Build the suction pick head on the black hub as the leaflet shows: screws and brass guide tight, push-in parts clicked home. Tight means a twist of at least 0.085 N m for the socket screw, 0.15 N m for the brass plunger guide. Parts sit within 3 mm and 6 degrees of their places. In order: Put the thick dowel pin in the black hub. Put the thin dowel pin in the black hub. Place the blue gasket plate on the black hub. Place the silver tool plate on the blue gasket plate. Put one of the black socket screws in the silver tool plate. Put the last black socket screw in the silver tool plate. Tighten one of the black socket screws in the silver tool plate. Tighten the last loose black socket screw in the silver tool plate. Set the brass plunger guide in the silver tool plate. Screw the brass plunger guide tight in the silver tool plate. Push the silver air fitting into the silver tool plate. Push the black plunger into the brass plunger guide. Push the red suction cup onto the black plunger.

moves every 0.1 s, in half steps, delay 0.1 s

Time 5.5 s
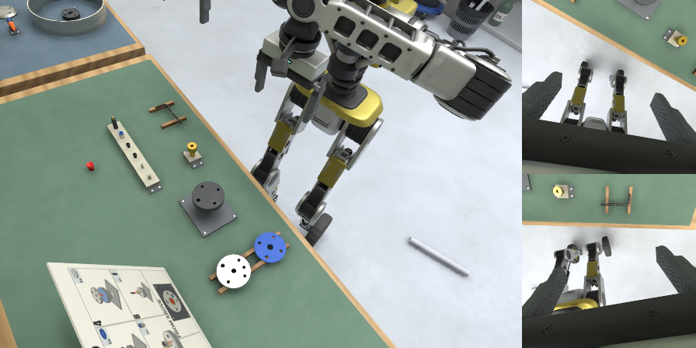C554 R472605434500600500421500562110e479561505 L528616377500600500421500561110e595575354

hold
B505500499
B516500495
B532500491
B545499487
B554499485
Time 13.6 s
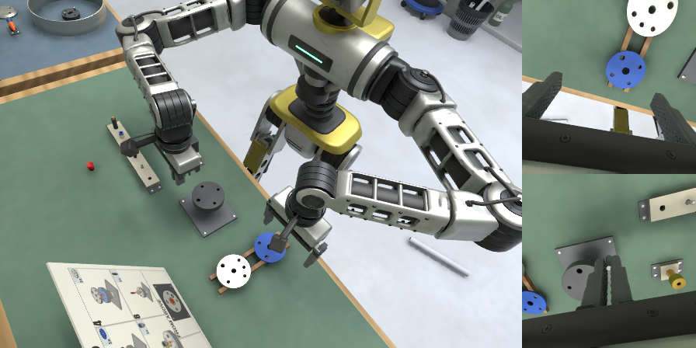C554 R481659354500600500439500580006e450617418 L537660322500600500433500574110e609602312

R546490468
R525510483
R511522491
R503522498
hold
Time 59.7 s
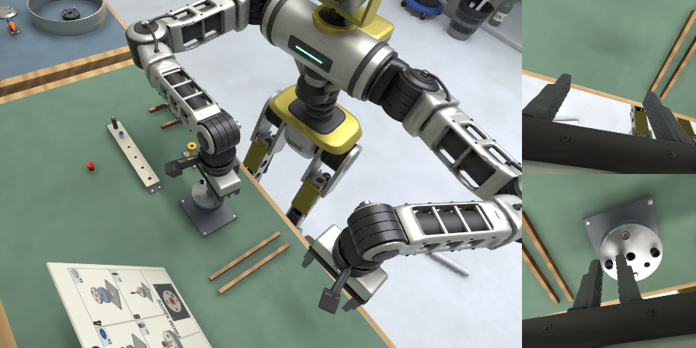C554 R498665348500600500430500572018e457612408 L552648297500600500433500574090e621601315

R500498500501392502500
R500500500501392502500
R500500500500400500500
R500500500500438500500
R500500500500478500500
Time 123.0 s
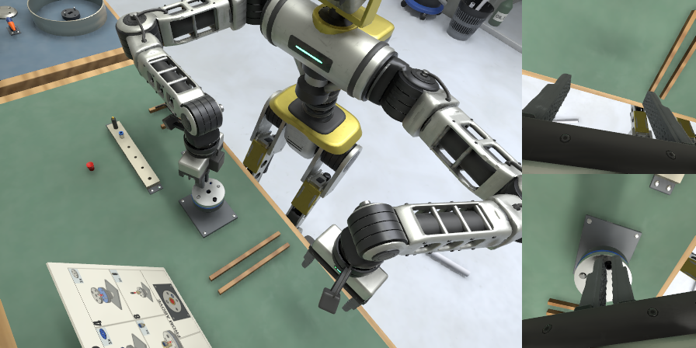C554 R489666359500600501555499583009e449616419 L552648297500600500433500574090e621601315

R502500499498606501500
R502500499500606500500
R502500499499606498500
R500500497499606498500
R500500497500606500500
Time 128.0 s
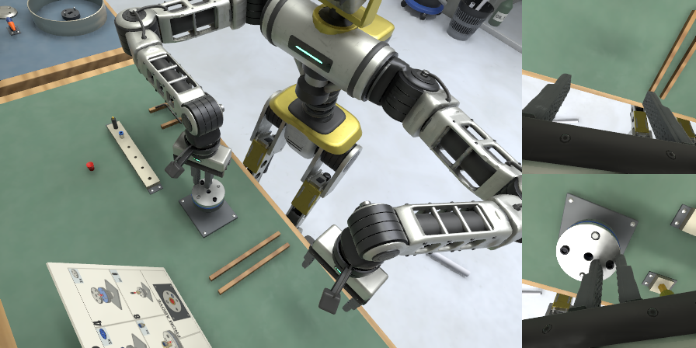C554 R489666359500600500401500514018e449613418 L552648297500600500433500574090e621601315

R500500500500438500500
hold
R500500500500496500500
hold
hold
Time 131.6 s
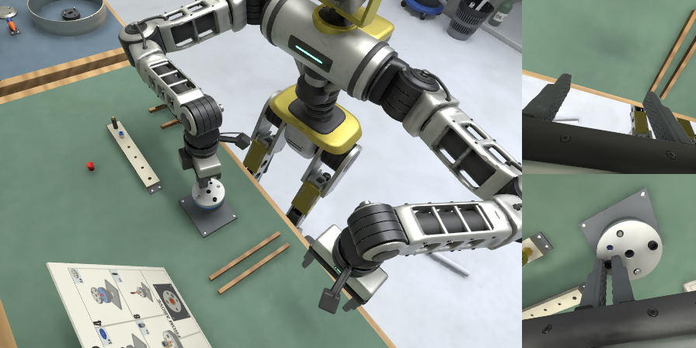C554 R489666359500600500530500404009e450621419 L552648297500600500433500574090e621601315

R502500499500554500500
R500500500500554500500
R500500500499554498500
R500500500499552498500
R500500500500552500500
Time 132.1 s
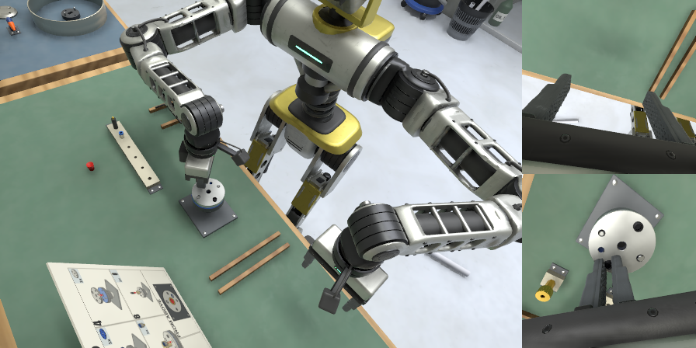C554 R489666359500600500480500402009e450622419 L552648297500600500433500574090e621601315

R500500500500552500500
R500500500500552500500
R500500500500550500500
R500500500500532500500
hold
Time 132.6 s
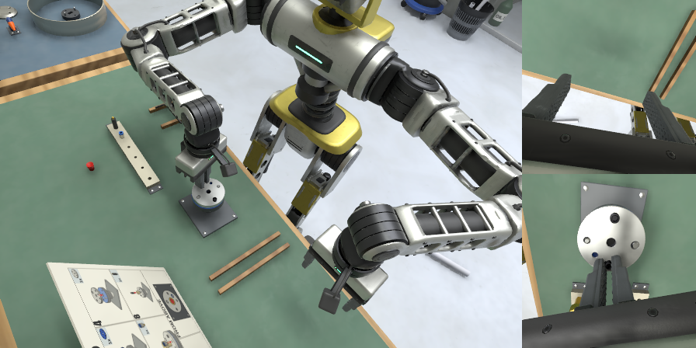C554 R489666359500600500439500421009e451624419 L552648297500600500433500574090e621601315

hold
R500500500500500500531
hold
hold
hold
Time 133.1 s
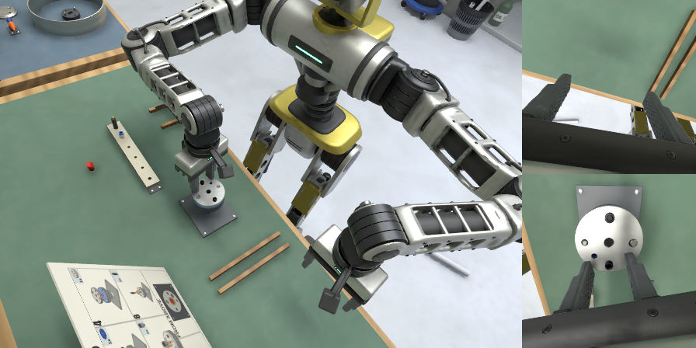C554 R489666359500600500437500422040e451624419 L552648297500600500433500574090e621601315

R500498500500496500500
R500486500500476500500
R500476500500452500500
R500472503500426500500
R498476507501410502500e488454504
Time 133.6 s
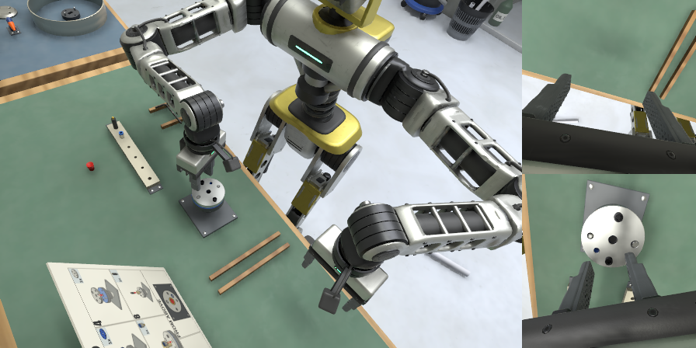C554 R489662359500600500466500406040e450621418 L552648297500600500433500574090e621601315

R496482514501404502500e484456512
R492488519500402500500e487474516
R491496525500402500500
R491500530500402500500
R491500530500402500500
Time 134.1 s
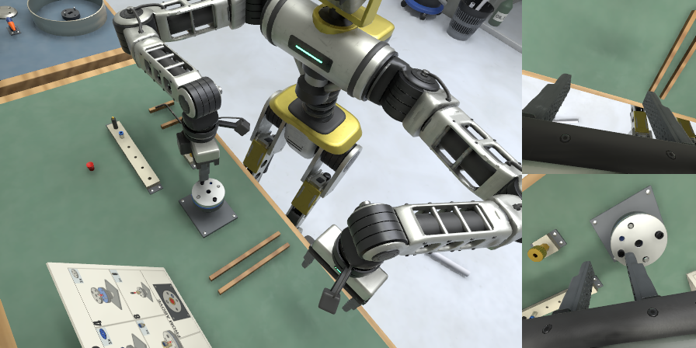C554 R488659365500600500553500415040e446614423 L552648297500600500433500574090e621601315

R491502530500402500500
R491504530501402502500
R491506530501402502500
R491506530500402500500
R491506530500402500500
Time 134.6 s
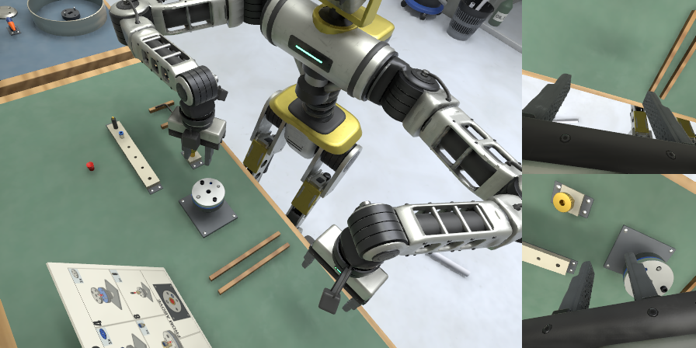C554 R485660373500600500600500491040e443614431 L552648297500600500433500574090e621601315

R491508530500402500500
R491508530501402502500
R491506530501402502500
R491506530502402499500
R491508530502402499500
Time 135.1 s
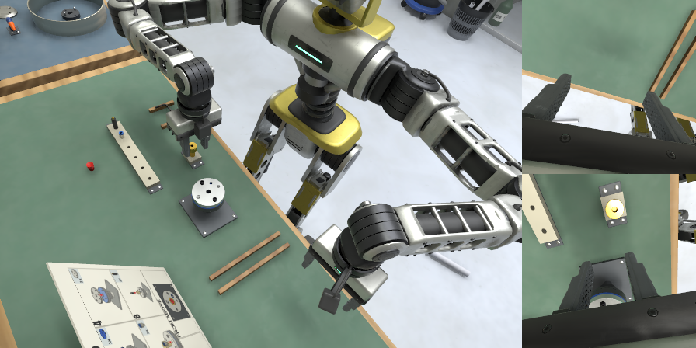C554 R483662381500600500568500573040e440615439 L552648297500600500433500574090e621601315

R491508530500402500500
R489506529500402500500
R489506529501402502500
R491508527501400502500
R493510526500404500500
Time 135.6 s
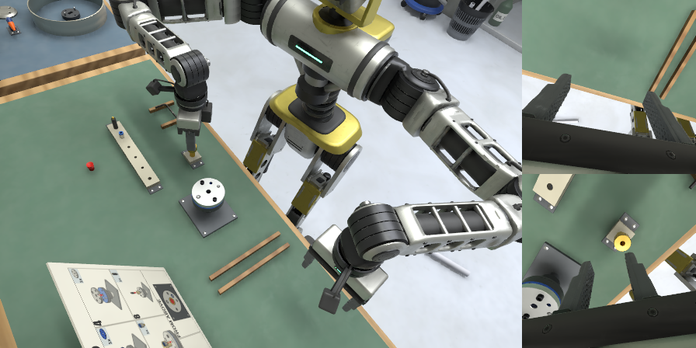C554 R480664389500600500483500599040e438615447 L552648297500600500433500574090e621601315

R495516522500418500500e495496527
R495522517500436500500
R496526508500464500500
R500528503
R500518500
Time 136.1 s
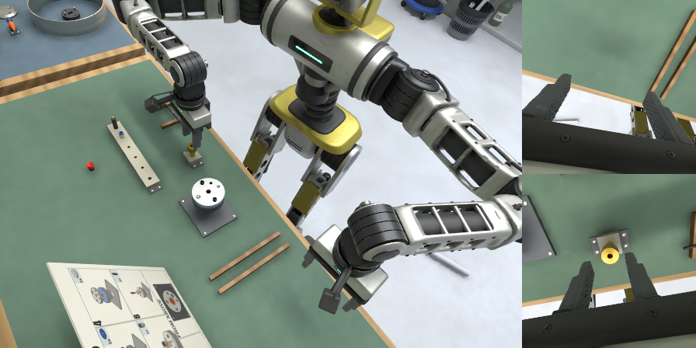C554 R479670393500600500439500580040e438616452 L552648297500600500433500574090e621601315

hold
hold
R498512501
R498522501
R501526502
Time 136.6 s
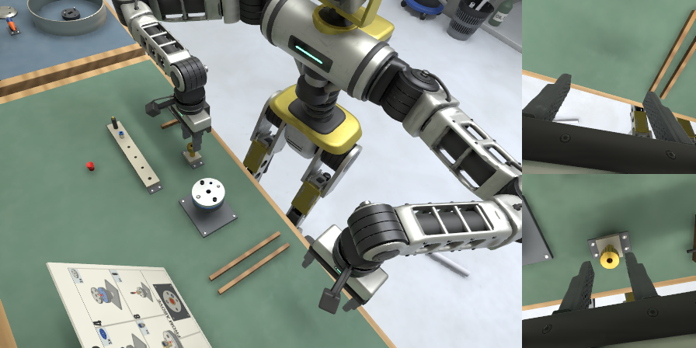C554 R479673393500600500440500580040e438618452 L552648297500600500433500574090e621601315

R500524500
R500514500
hold
hold
hold
R500500500500500500460
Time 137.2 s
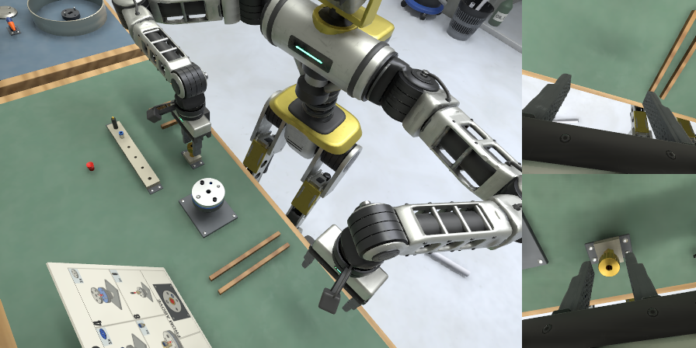C554 R479676393500600500440500580040e438619452 L552648297500600500433500574090e621601315

hold
hold
hold
R500492500
R500478497
R504464489500490500500
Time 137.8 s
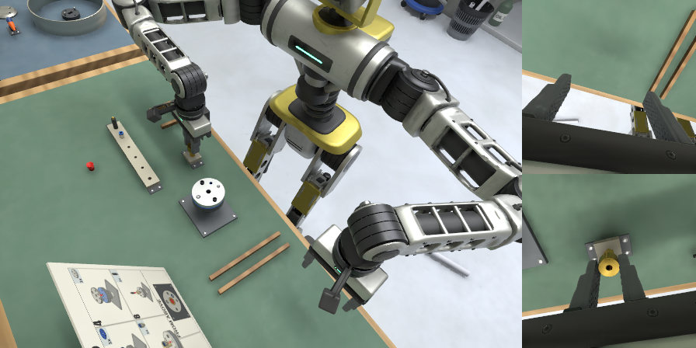C554 R479675393500600500440500580024e438618452 L552648297500600500433500574090e621601315

R509456475501474502500
R517452456501458502500
R523448439500444500500
R527444428500436500500
R529442424500434500500
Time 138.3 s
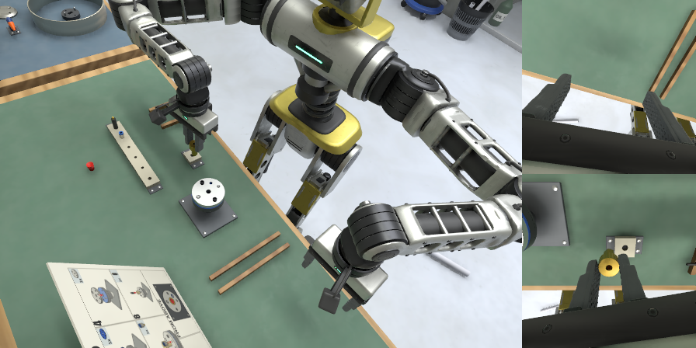C554 R483662382500600500416500554024e440612437 L552648297500600500433500574090e621601315

R531444422500434500500
R529448421498434501500
R529456424498434501500
R529468427500434500500
R521484440500440500500
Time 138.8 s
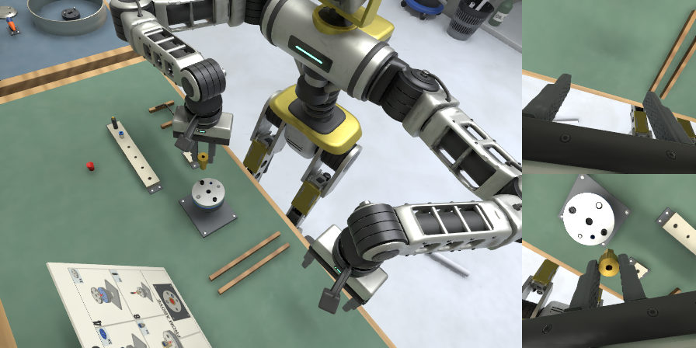C554 R491649361500600500400500495024e450605416 L552648297500600499433500574090e621601315

R513500462497450500500
R506514482497466500500
R502522493
R500520497500496500500
hold
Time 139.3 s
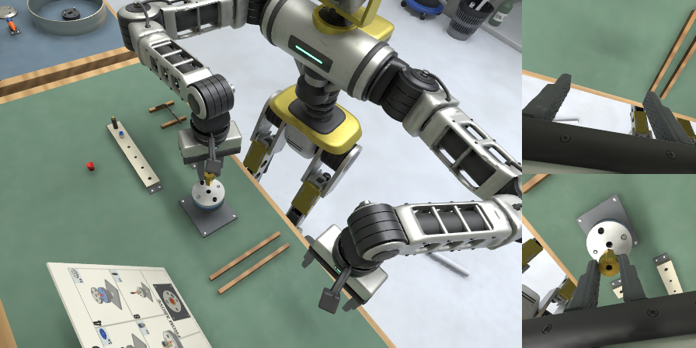C554 R494651353500600500407500463024e453607412 L552648297500600500433500574090e621601315

hold
hold
hold
R500512500
R500524500
R500526500
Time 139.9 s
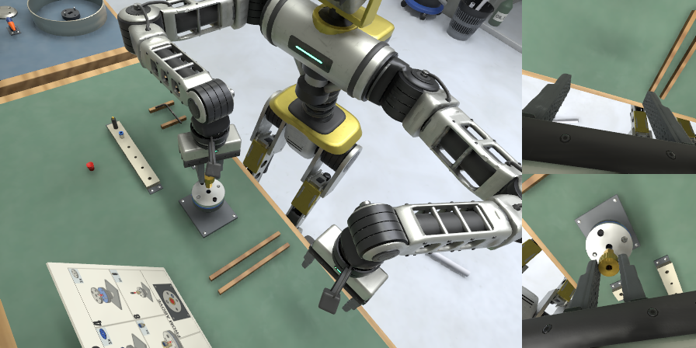C554 R494653353500600500407500463024e453608413 L552648297500600500433500574090e621601315

R500520500
R500512500
hold
hold
R500502500
R500502500500508500500
